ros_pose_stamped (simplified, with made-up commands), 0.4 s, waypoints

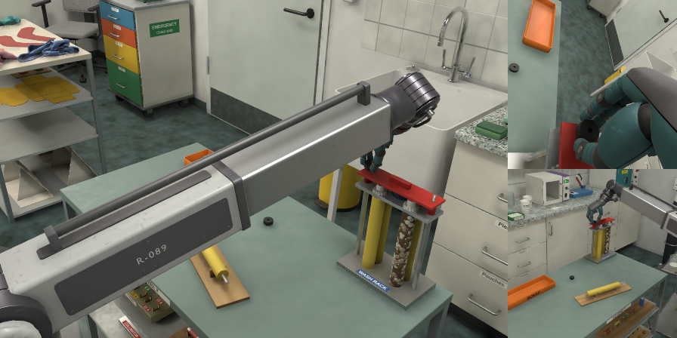R 807 235 275, 1 0 -100, 20 98 0, 19, tips 16 29 122, 24 63 123, 6 64 123, -8 28 65, -17 31 57. Base. Camera 147 -568 818, 37 79 -49, 91 -41 2
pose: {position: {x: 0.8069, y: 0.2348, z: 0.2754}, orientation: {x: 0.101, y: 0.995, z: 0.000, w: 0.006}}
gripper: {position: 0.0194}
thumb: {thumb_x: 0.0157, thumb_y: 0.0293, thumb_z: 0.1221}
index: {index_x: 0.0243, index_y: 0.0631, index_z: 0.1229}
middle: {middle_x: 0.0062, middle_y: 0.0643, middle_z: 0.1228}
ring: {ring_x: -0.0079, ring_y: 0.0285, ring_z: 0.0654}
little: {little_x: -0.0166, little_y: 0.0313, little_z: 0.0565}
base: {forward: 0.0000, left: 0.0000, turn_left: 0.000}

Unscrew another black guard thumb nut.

pose: {position: {x: 0.8072, y: 0.2347, z: 0.2762}, orientation: {x: 0.101, y: 0.995, z: 0.001, w: 0.002}}
gripper: {position: 0.0180}
thumb: {thumb_x: 0.0157, thumb_y: 0.0283, thumb_z: 0.1221}
index: {index_x: 0.0244, index_y: 0.0643, index_z: 0.1230}
middle: {middle_x: 0.0062, middle_y: 0.0655, middle_z: 0.1228}
ring: {ring_x: -0.0080, ring_y: 0.0285, ring_z: 0.0645}
little: {little_x: -0.0162, little_y: 0.0309, little_z: 0.0576}
base: {forward: 0.0004, left: -0.0002, turn_left: -0.001}
